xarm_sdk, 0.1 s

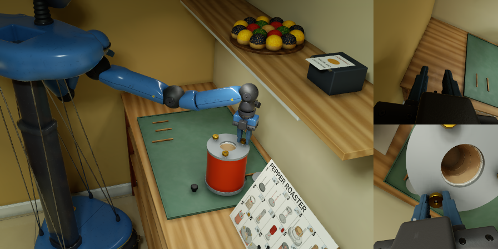R 187 -875 234, 1 0 -100, -3 100 -1, 26. L 502 52 314, 61 -58 -55, -62 -78 13, 28. Base. Camera -1067 -1267 1156, 74 39 -55, 47 -88 1
right.set_servo_cartesian([187.1, -874.9, 234.2, -179.7, 0.4, -178.3])
right.set_gripper_position(232)
left.set_servo_cartesian([502.1, 52.0, 313.7, 166.3, -55.8, -27.1])
left.set_gripper_position(255)
base.move(0.0, 0.0, 0.0)

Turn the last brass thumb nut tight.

right.set_servo_cartesian([186.3, -874.3, 234.8, -180.2, 0.3, -201.8])
right.set_gripper_position(124)
left.set_servo_cartesian([501.7, 52.6, 313.9, 166.3, -55.9, -27.1])
base.move(-0.1, 0.0, 0.0)
